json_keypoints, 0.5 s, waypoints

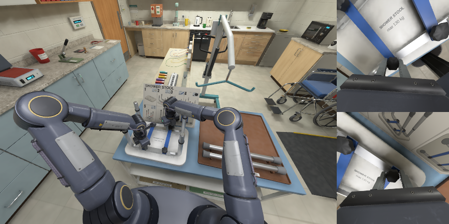R 538 88 72, 0 0 -100, 63 -78 0, 40. L 371 223 72, 0 0 -100, -70 -72 0, 31. Base. Camera 54 15 727, 69 12 -71, 18 -98 0
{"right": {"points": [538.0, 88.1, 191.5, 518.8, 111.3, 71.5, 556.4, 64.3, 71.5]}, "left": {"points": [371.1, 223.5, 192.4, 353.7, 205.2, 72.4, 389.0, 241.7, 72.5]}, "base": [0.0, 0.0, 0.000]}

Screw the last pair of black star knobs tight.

{"right": {"points": [537.4, 88.7, 192.0, 508.0, 81.4, 72.0, 566.7, 94.7, 71.9]}, "left": {"points": [371.3, 223.7, 192.5, 361.8, 226.6, 72.5, 380.8, 220.4, 72.5]}, "base": [0.0, -0.1, 0.000]}
